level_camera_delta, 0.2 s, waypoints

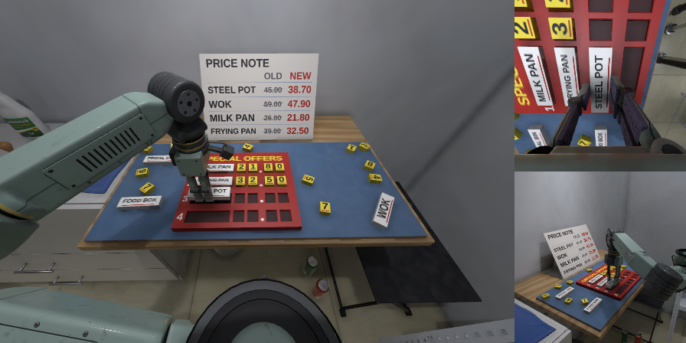R -135 392 313, 0 100 0, 2 0 -100, 31. Base. Head 4 46. Camera 459, 0 72 70, 100 0 0

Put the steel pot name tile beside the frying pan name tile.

R500508500500500500470 B500500500
